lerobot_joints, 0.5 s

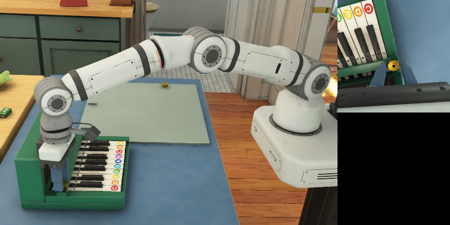R joints -19 66 39 0 75 -147, 765 248 963, 0 1 -100, 23 97 0, 34. Torso joints 551. Camera 647 1046 1571, -15 -87 -47, -99 14 5
{"j1.pos": -19.3, "j2.pos": 66.1, "j3.pos": 39.4, "j4.pos": 0.4, "j5.pos": 74.6, "j6.pos": -147.4, "grip.pos": 31, "t1.pos": 550.6}

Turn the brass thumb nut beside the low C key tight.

{"j1.pos": -19.2, "j2.pos": 66.1, "j3.pos": 39.2, "j4.pos": 0.4, "j5.pos": 74.8, "j6.pos": -147.2, "grip.pos": 0, "t1.pos": 550.6}
